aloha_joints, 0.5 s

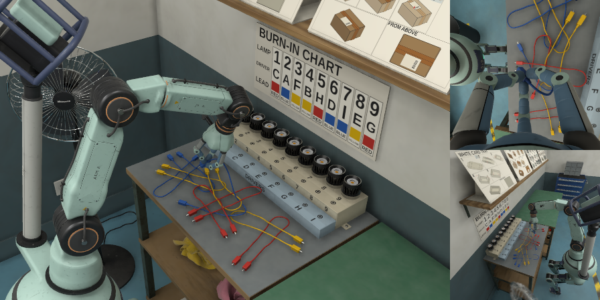R joints 11 5 93 20 85 15, 397 4 194, -18 34 -92, 83 -46 -33, 7, tips 0 -9 142, 12 4 144, -13 5 144. Torso joints 119. Base. Camera -354 -1086 1161, 49 65 -57, 80 -60 0
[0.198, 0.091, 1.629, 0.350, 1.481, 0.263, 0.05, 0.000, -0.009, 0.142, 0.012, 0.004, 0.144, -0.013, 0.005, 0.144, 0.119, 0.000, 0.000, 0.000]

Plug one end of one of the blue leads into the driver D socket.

[0.218, -0.076, 1.480, 0.297, 1.558, 0.072, 0.00, 0.000, 0.000, 0.137, -0.008, -0.005, 0.131, 0.007, -0.003, 0.132, 0.119, 0.000, 0.000, 0.000]
